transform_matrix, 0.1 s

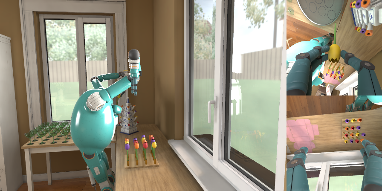R 287 -418 557, 0 0 -100, 0 100 0, 126, tips 0 -75 146, 12 74 147, -12 74 147. L 165 443 456, -14 -27 -95, 94 28 -21, 24, tips 0 22 145, 12 -19 146, -12 -18 146. Base. Camera 216 -1606 656, 10 99 -10, 99 -11 -2
right matrix: -1.000 0.000 0.002 0.287 0.000 1.000 -0.001 -0.418 -0.002 -0.001 -1.000 0.557; gripper: 0.126; thumb: 0.000 -0.075 0.146; index: 0.012 0.074 0.147; middle: -0.012 0.074 0.147
left matrix: -0.320 0.937 -0.137 0.165 0.923 0.276 -0.266 0.443 -0.212 -0.212 -0.954 0.456; gripper: 0.024; thumb: 0.000 0.022 0.145; index: 0.012 -0.019 0.146; middle: -0.012 -0.018 0.146
base: 0.000 0.000 0.000

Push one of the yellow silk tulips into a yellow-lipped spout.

right matrix: -1.000 0.001 0.002 0.288 0.001 1.000 -0.002 -0.418 -0.002 -0.002 -1.000 0.557
left matrix: -0.558 0.827 -0.073 0.173 0.812 0.525 -0.253 0.503 -0.171 -0.200 -0.965 0.447; gripper: 0.009; thumb: 0.000 0.008 0.140; index: 0.012 -0.008 0.143; middle: -0.012 -0.008 0.142
